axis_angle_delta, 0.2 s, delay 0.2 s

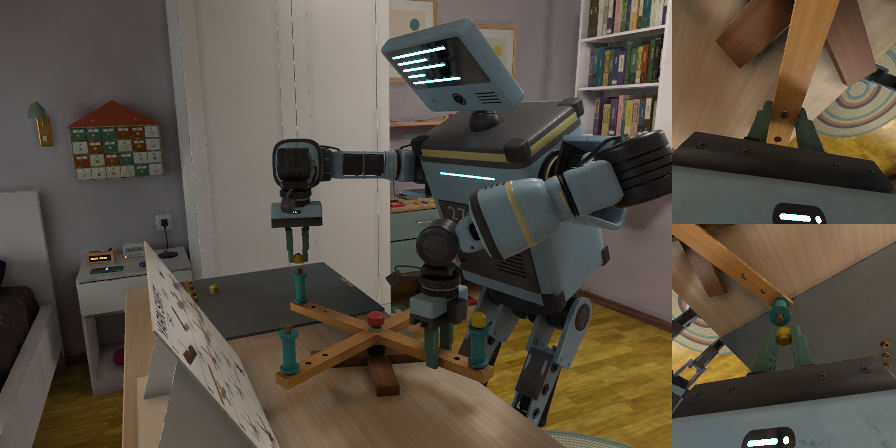R 565 -118 170, 0 -2 -100, 89 -45 1, 21. L 495 254 58, 0 1 -100, -98 -21 0, 32. Base. Camera 1079 838 482, -53 -82 -22, -84 55 -3

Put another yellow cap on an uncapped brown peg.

right position: 0.7 1.6 -0.2; gripper: 1.1
left position: 0.0 0.0 0.1; rotation: -0.98 0.18 0.07 0.5; gripper: 2.3
